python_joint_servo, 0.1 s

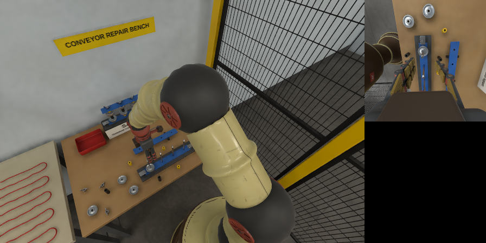R joints -25 10 30 104 1 36 -81, 477 212 163, 0 1 -100, 96 27 0, 60. Torso joints 273. Base. Camera 46 172 937, 59 -19 -78, -30 -95 0
arm.servo_j([-0.436, 0.169, 0.522, 1.814, 0.013, 0.634, -1.419])
arm.gripper.move(0.060)
torso.move(0.273)
base.move(0.000, 0.000, 0.000)

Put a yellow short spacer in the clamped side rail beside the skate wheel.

arm.servo_j([-0.351, 0.207, 0.501, 1.760, 0.011, 0.678, -1.501])
